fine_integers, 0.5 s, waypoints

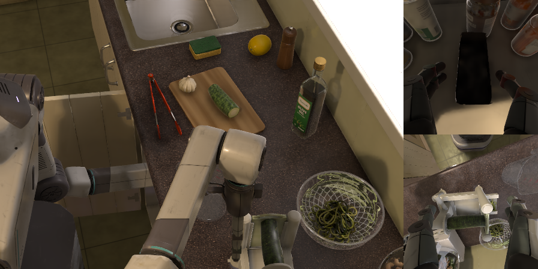R 564 -36 1103, 0 0 -100, 0 100 0, 126, tips 0 -75 146, 12 74 147, -12 74 147. L 597 358 538, 70 6 -71, 8 -100 -1, 92, tips 0 56 145, 12 -54 147, -12 -54 147. Camera 458 -694 2190, 3 64 -77, 100 -1 3
56416,-3573,110257,16,-31389,25,12610,0,-7488,14559,1151,7363,14674,-1152,7363,14674,59691,35754,53784,-28746,-1055,-11746,9220,0,5565,14542,1151,-5360,14669,-1152,-5370,14694

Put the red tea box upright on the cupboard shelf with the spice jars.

56358,-3609,110289,15,-31403,15,12610,0,-7487,14560,1152,7360,14675,-1151,7360,14675,50298,31080,61996,-27517,-45,-14935,9262,0,5520,14545,1151,-5341,14654,-1151,-5368,14679
